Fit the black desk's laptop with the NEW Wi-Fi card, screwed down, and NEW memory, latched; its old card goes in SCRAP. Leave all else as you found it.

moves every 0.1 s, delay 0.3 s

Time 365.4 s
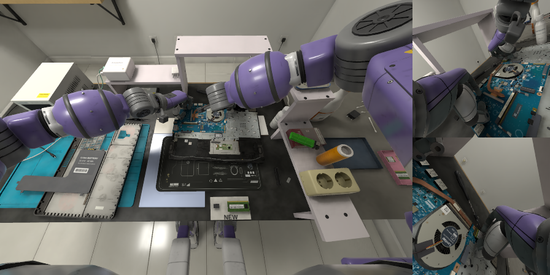C563 R525620351544590504504494600005t517531607i518563608m506537606r488552618e562534306 L477621346527596509444523420009t518472602i518438607m507457574r490460566e394558278 E500563

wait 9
Lt502501502
hold
hold
hold
hold
Rr501495498
hold
Lt502500502
hold
hold
Lt501501502
hold
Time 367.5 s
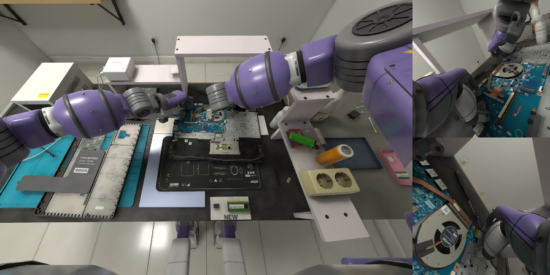C563 R525620351544590504504494600005t517531607i518563608m506537606r489548616e562534306 L477622346527596509444523420009t518472602i518438607m507457574r490460566e394558278 E500563

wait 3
R496502501
hold
R495503501 Lt502501502
R494503501
R493503501
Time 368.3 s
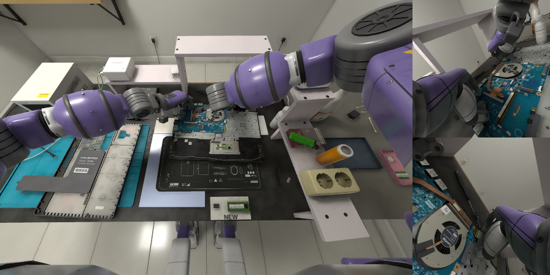C563 R525620352544590504504494600005t517531607i518563608m506537606r489548616e562534306 L476622345527596509445523420008t517471603i518438607m507457574r490460566e394558278 E500563

R492503501
R491503501
R490503501
hold
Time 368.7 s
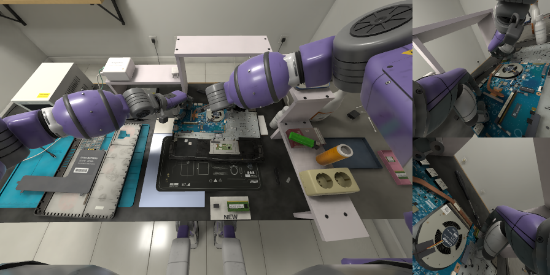C563 R524621352544590503504494600005t517531607i518563608m506537606r489548616e561534307 L476622345527596509445523420008t517471603i518438607m507457574r490460566e394558278 E500563

R490502501499499501500
hold
hold
hold
